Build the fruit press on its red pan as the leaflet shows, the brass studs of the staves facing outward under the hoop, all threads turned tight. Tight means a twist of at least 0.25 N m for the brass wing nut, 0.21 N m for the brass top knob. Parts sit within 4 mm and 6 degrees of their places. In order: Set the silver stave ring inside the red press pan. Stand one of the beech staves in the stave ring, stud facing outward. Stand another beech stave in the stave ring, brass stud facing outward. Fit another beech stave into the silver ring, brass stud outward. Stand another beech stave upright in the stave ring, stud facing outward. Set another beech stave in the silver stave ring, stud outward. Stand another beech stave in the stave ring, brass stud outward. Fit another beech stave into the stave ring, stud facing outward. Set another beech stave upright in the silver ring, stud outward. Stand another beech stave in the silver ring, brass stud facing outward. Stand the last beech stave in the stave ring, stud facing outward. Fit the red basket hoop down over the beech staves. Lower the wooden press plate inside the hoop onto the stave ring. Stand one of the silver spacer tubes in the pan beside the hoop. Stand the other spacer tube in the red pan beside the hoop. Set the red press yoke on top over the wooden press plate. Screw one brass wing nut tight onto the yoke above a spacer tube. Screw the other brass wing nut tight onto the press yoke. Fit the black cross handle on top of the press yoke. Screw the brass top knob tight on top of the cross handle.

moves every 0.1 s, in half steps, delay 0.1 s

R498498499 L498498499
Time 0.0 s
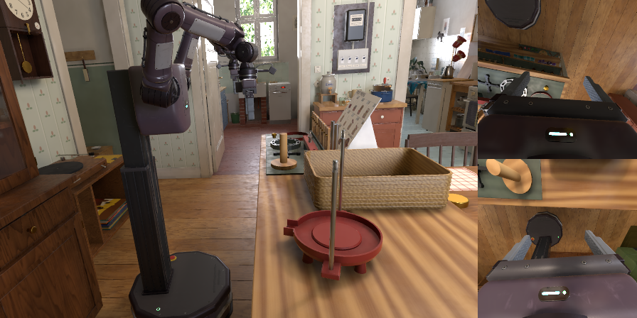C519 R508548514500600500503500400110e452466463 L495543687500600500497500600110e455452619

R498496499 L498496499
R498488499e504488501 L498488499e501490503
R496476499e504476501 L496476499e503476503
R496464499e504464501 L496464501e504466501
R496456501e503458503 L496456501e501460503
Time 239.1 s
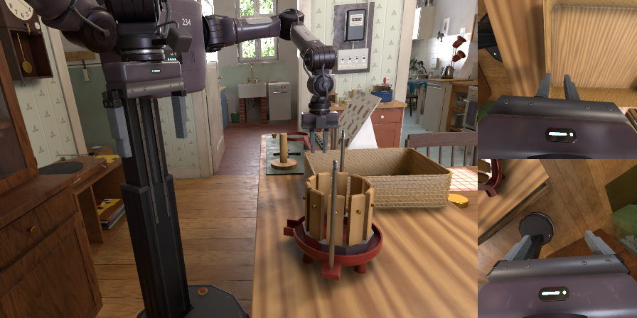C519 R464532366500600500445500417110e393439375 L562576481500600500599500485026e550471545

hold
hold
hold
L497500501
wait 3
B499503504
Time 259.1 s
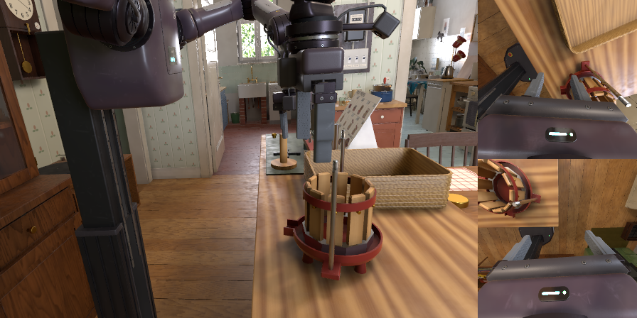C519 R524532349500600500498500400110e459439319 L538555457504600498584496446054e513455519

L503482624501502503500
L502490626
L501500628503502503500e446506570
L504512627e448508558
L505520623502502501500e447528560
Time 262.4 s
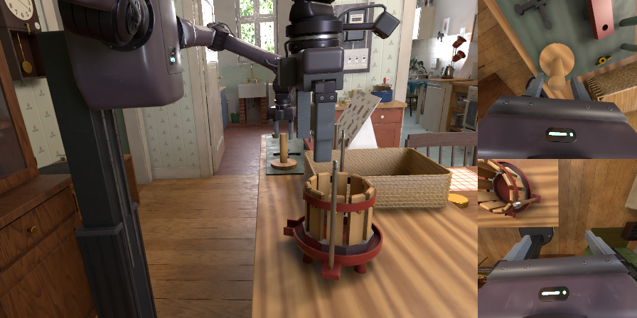C519 R524532350500600500498500400110e459439320 L544581550500600500582500443054e479476562

L498498499500500500460
L498500499500500500460
L498500499500500500460
L498498499500500500460
L498498499500500500463
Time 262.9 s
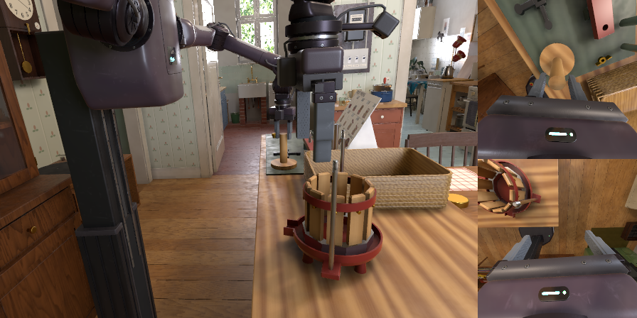C519 R524532350500600500498500400110e459439320 L544581550500600500582500443037e479476562

hold
L496496499
L497482497
L497466490
L495452471
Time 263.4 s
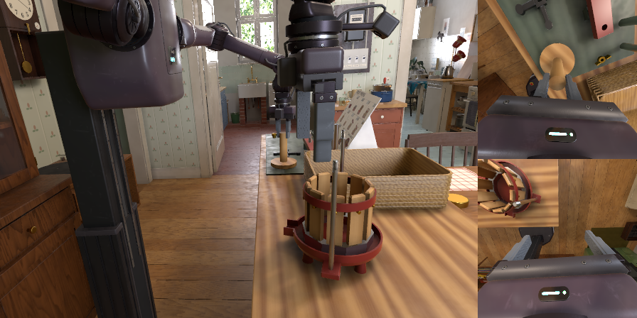C519 R524532350500600500498500400110e459439320 L544579550500600500582500443031e478476563

L491442448500498500500
L486430425
L485422410500498500500
L493418406500496500500
L504420406500494500500e541454474
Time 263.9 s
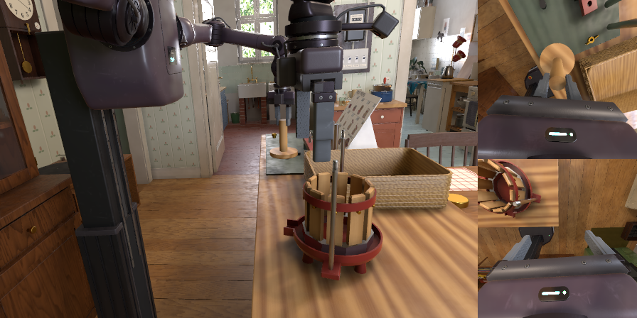C519 R524532350500600500498500400110e459439320 L541561532500600500583500444031e477472563

L519432416e554438462
L534444429500498500500e557440454
L531464449e544456460
L523478472e529474472
L508488488e516488484
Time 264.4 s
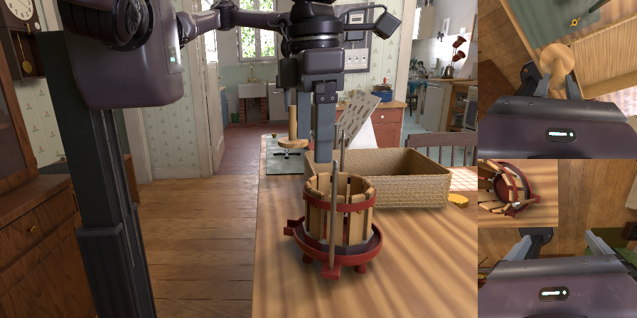C519 R524533349500600500498500400110e459439320 L548546513500600500585500447031e488459554

hold
L497498501
hold
B500500499
B500500491
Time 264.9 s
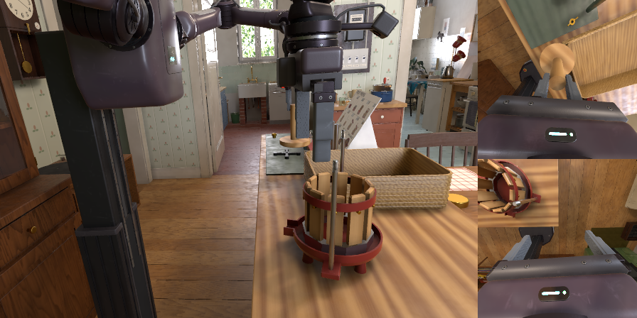C519 R524532350500600500498500400110e459439319 L549546512500600500585500447031e489457553

B500500477
B500500461
B500500449
B500500439
B500500434
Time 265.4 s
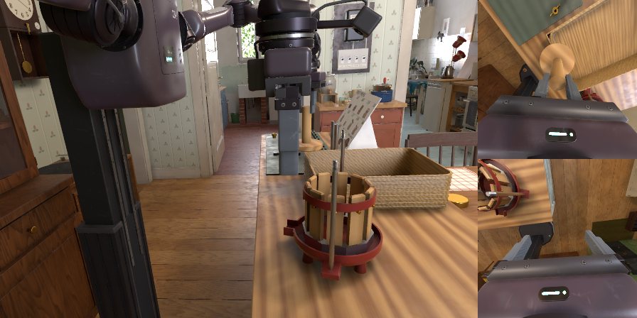C519 R511532338500600500485500401110e446439317 L557546496500600500577500436031e502457545

B501500432
B501500436
B500500443
B500500453
B500500466
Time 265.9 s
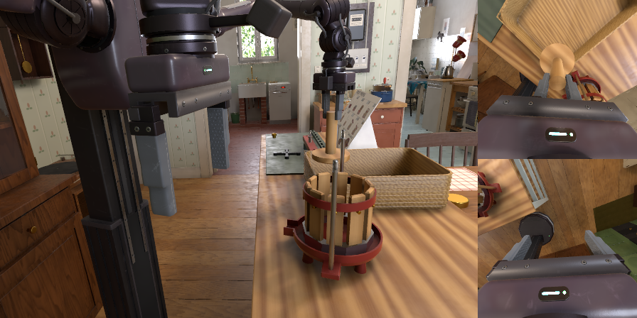C519 R484532320500600500461500408110e415439316 L567546462500600500559500419031e526457523

B500500482
hold
hold
hold
hold
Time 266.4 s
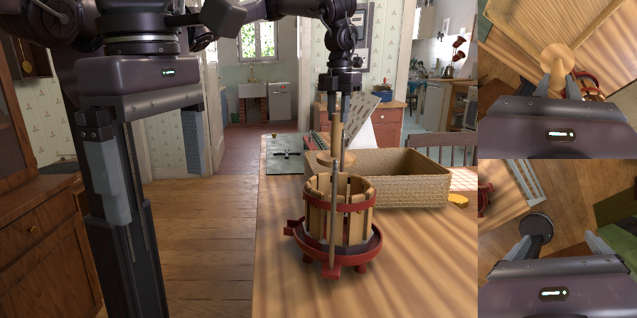C519 R479532318500600500457500410110e407439317 L568546456500600500555500417031e531457517

hold
hold
L482488496
L463480491500498500500
L440470479500496500500e494480498
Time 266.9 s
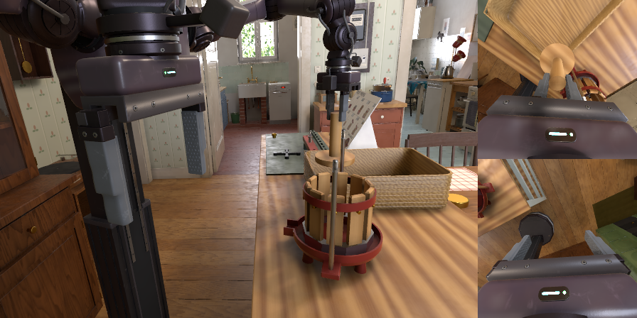C519 R479532318500600500457500410110e407439317 L566544455500600500555500417031e531457517

L420460463500496500500e494466487
L412456437500496500500e500450464
L416458413500496500500e510446436
L443464393500496500500e520456407
L471474379499496502500e517458385
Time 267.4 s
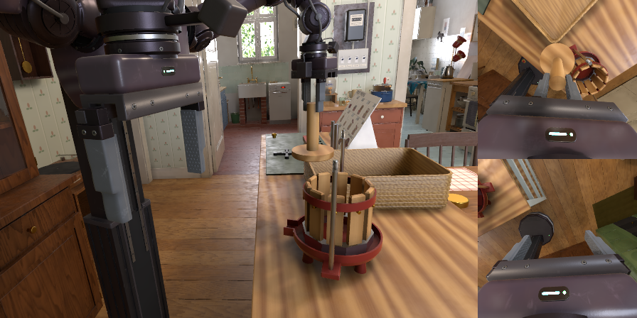C519 R478532318500600500457500410110e407439317 L545534439501600500559500419031e530447511

L504486374499496502500e512464371
L528492378e508482371
L535498396498498499500e504500387
L533504418e502510410
L524512451
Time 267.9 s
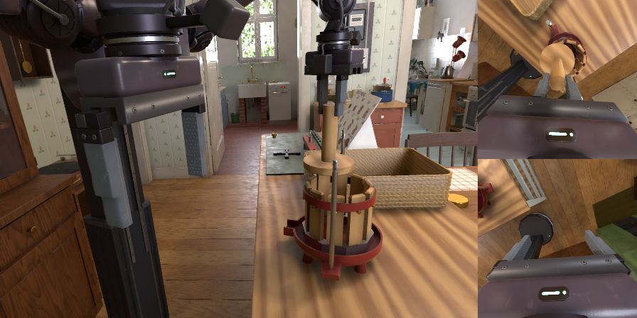C519 R479533317500600500457500410110e407439317 L549532406499600501561501421031e533440479

L511516481498498499500
L505510498
L503502503
hold
hold
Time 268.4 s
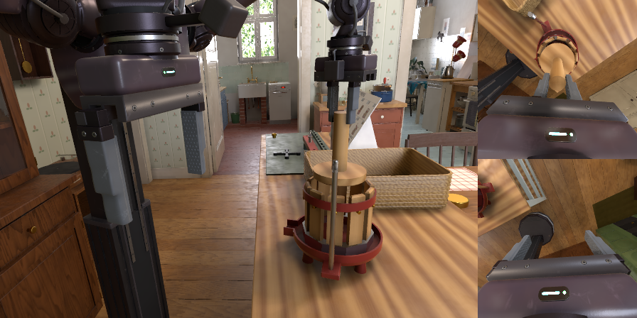C519 R479532318500600500457500410110e407439317 L552535401500600500562500421031e533443471

hold
hold
L498498506
L499498508
hold
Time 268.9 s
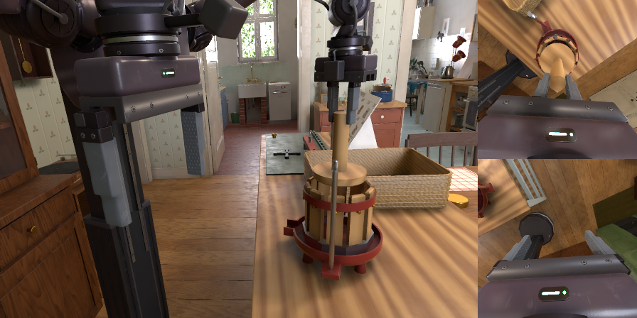C519 R479532317500600500457500410110e407439317 L552535401500600500562500421031e533443471

L498498506
hold
hold
L498510499
L497524497
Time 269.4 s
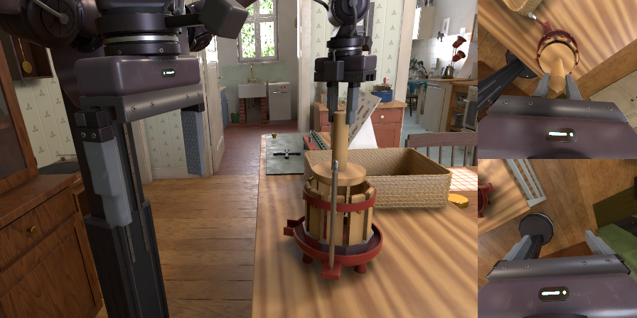C519 R479532317500600500457500410110e407439317 L552535401500600500562500421031e533443471

L498536499
L499544504
L498558506
L497570503
L497576503e509538475
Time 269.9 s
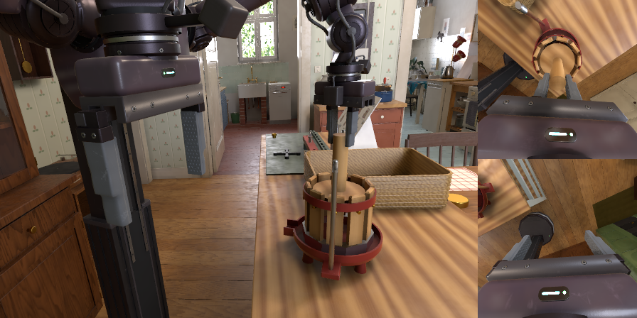C519 R479532317500600500457500410110e407439317 L552549400500600500562500421031e536449469

L499574504
L499558504
L497540503
L499526504
L499520504
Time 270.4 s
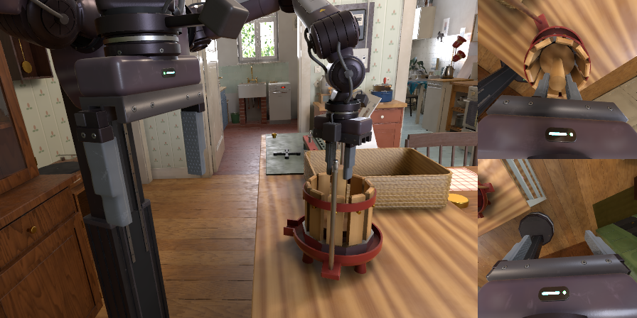C519 R479532317500600500457500410110e407439317 L552566400500600500562500421031e538458465

L499518504
L499516504
L497516503
L497514503
L499506502
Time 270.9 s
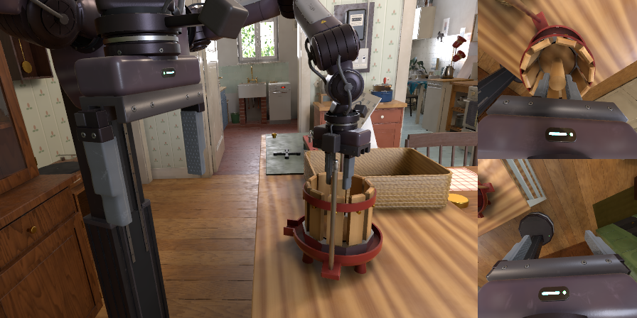C519 R479532317500600500457500410110e407439317 L552571400500600500562500421031e539462464

hold
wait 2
L501504503500500500513
hold
L499504504
hold
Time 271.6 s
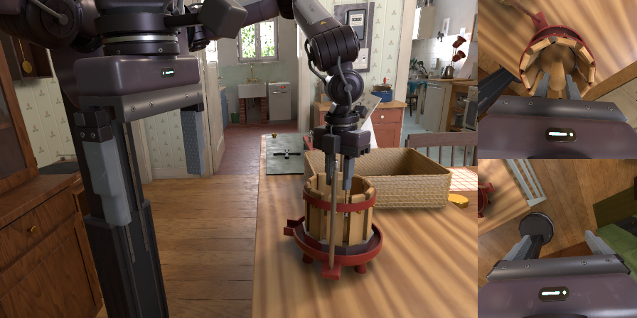C519 R479532318500600500457500410110e407439317 L552571400500600500562500421031e539463464

hold
hold
L497488503
L499470504
L504458508
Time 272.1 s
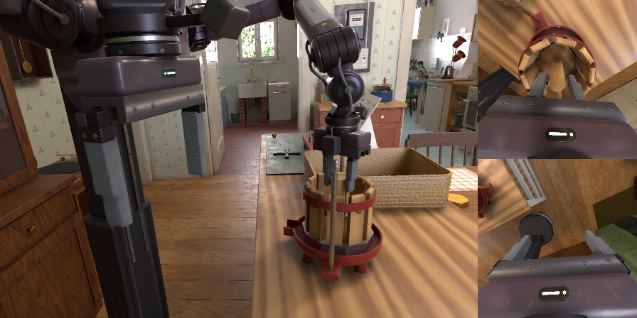C519 R479532317500600500457500410110e407439317 L552571400500600500562500421044e539462464

L514452514
L532446524
L554436538e494462523
L572434555e494466534
L579438570e500486547
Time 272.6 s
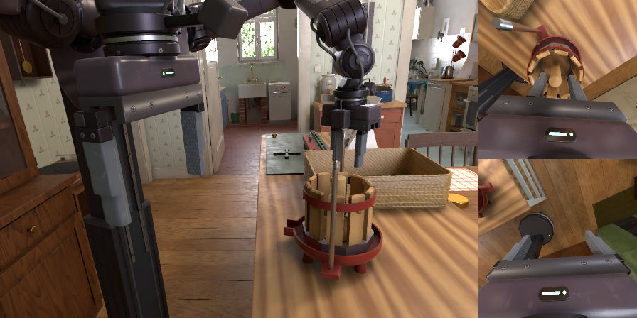C519 R479532317500600500457500410110e407439317 L559557405500600500562500421044e538454470

L577454587500498500500
L575474601
L568498609e506518555
L562518611
L554534612500498500500e505534551
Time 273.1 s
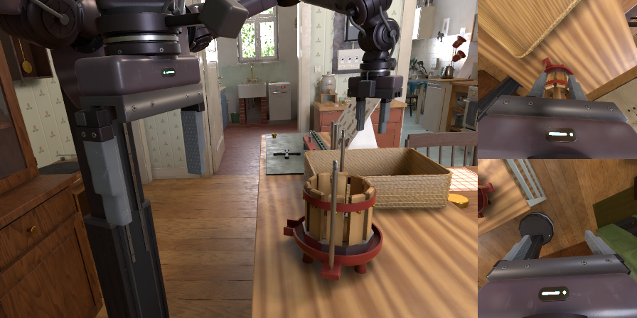C519 R479532318500600500457500410110e407439317 L581547429500600500562500422044e538453487

L544538615e502536554
L532534620501498498500e497540563
L522526624e489532566
L511516629
L505508629
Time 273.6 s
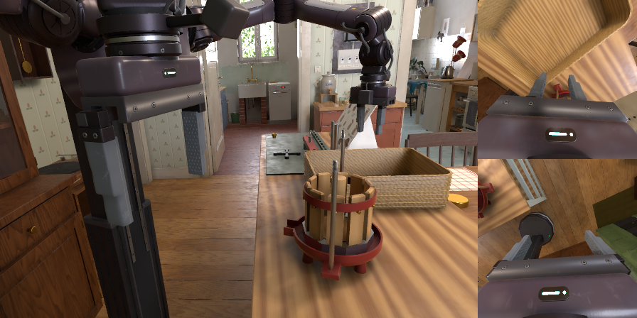C519 R479532318500600500457500410110e407439317 L593557461500600500563500423044e537462505

L501504628e474516561
L501502628e474520555
L501500628
L499500627502498501500
L499498627
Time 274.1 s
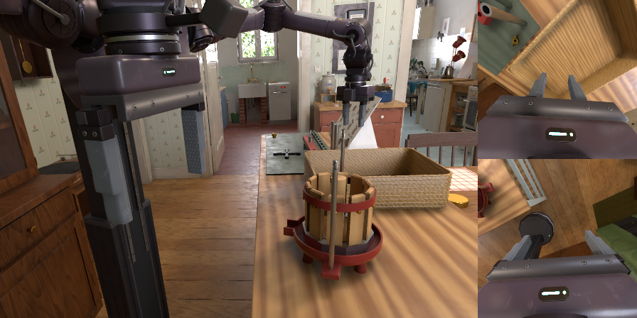C519 R479532318500600500457500410110e407439317 L595558497500600499563499423044e528466524

L498498626
L497498616
L496500596
L496504566
L497512537
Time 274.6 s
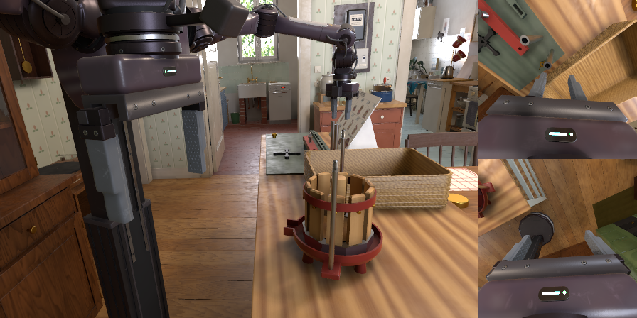C519 R479532318500600500457500410110e407439317 L595559530500600500564500423044e523469531

L497512514
hold
hold
L496498499
hold
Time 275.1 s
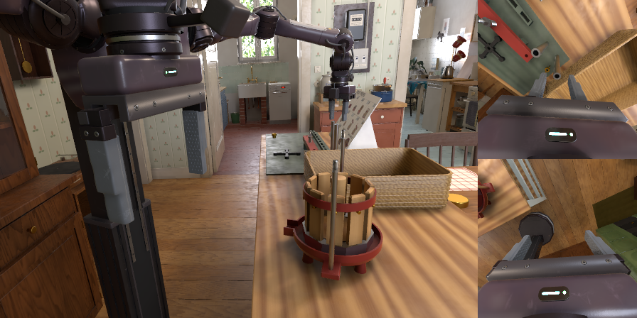C519 R479532318500600500457500410110e407439317 L595561535500600500564500423044e524470531

L496508499
L493526495e505522498
L491538495
L492542499
L496530499
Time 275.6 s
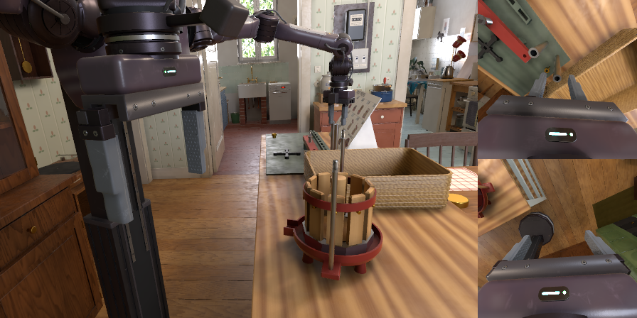C519 R479532318500600500457500410110e407439317 L594567535500600500564501423044e524473532

L496512499
hold
hold
hold
hold
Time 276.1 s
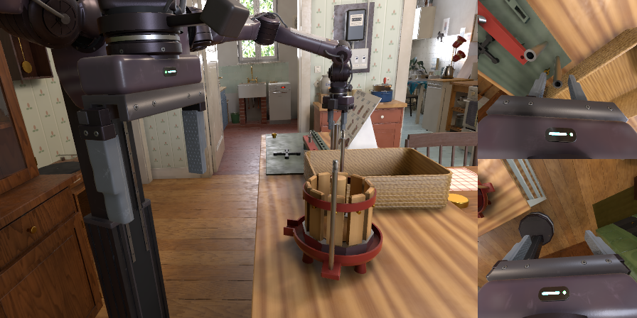C519 R479532318500600500457500410110e407439317 L594571535500600500564500423044e524475531

hold
L497498497
hold
L497496497
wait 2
L496498499500500500460
